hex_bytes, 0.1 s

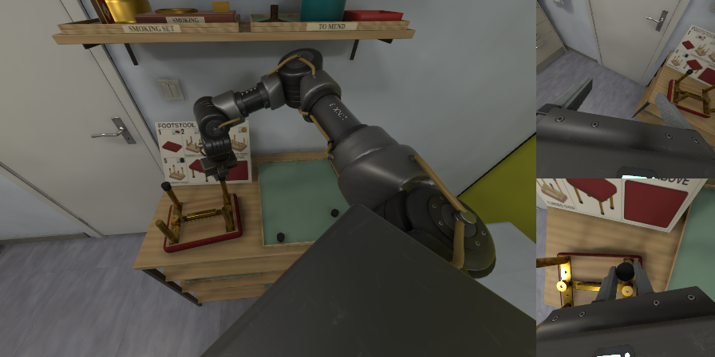R -179 486 483, -16 94 30, 88 0 48, 28. L -574 221 -18, -39 59 71, 90 9 42, 110. Base. Head -41 46. Camera 1487, 0 72 69, 100 0 0

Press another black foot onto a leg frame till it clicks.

800800800800800800FF5800800800800800800000800800800800800
